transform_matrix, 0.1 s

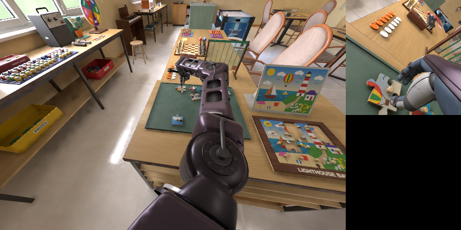R 384 -713 59, 0 0 -100, 26 -97 0, 29, tips 13 18 105, 20 60 106, 6 60 106, -9 34 56, -18 32 50. Base. Head -60 48. Camera 89 -72 510, 34 -58 -74, -87 -50 0
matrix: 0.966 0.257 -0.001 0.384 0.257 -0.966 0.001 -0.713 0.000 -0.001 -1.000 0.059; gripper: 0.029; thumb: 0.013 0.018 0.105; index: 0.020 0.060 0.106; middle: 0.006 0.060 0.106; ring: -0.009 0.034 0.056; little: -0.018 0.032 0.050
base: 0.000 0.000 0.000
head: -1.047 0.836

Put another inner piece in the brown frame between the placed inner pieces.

matrix: 0.966 0.258 -0.002 0.388 0.258 -0.966 0.001 -0.714 -0.002 -0.002 -1.000 0.043; gripper: 0.018; thumb: 0.013 0.024 0.105; index: 0.020 0.054 0.106; middle: 0.006 0.054 0.106; ring: -0.009 0.034 0.055; little: -0.018 0.033 0.050
